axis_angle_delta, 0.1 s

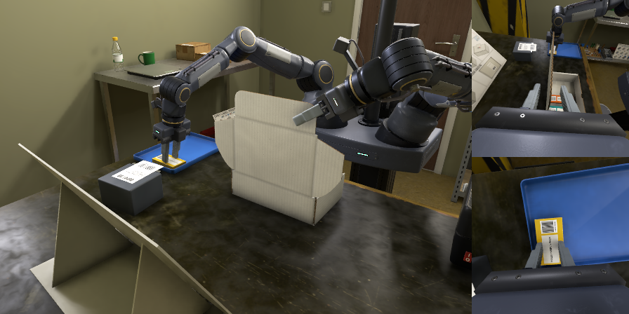R 639 -383 35, 0 -21 -98, -100 0 0, 31. L 647 85 266, 1 -82 -58, -100 -3 2, 40. Base. Camera 1314 444 515, -70 -58 -42, -63 77 -1

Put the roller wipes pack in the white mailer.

right position: -0.3 0.0 -0.4
left position: 0.0 0.0 0.0
base: 0.0 0.0 0.0
